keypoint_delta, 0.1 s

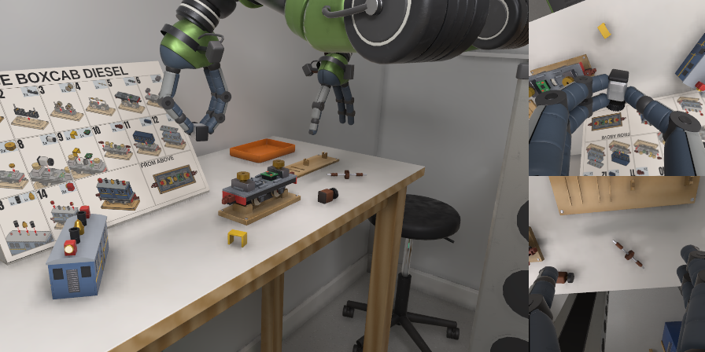R 156 219 1058, 0 100 0, 62 0 78, 126, tips 0 -75 145, 12 74 147, -12 74 147. L -102 154 723, 5 100 4, -87 7 -49, 13, tips 0 15 144, 12 -15 147, -12 -15 146. Base. Camera 351, 1 31 95, 100 -2 0

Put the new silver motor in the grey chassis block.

R500500500t500500500i500500500m500500500 L524451544516499511498499484t500473485i500526487m500523489
